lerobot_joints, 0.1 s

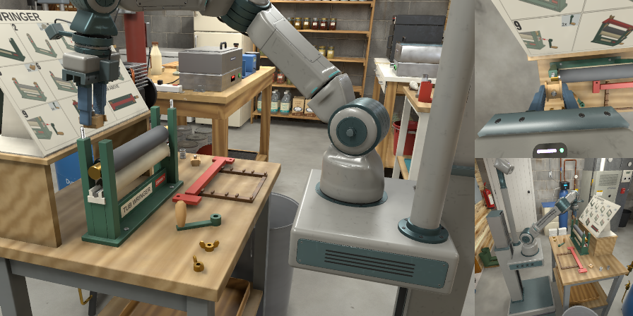R joints -164 -48 -100 83 -53 84 63, 560 257 275, 13 0 -99, 1 -100 0, 31. Torso joints 466. Base. Camera 92 895 461, 25 -91 -34, -96 -27 2
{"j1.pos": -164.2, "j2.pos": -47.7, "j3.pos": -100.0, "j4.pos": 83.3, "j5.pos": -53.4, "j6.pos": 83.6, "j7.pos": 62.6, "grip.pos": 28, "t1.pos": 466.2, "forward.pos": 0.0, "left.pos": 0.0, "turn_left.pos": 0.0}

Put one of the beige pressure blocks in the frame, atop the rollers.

{"j1.pos": -164.3, "j2.pos": -47.6, "j3.pos": -100.5, "j4.pos": 84.2, "j5.pos": -54.0, "j6.pos": 82.9, "j7.pos": 63.2, "grip.pos": 24, "t1.pos": 466.1, "forward.pos": 0.0, "left.pos": 0.0, "turn_left.pos": 0.0}
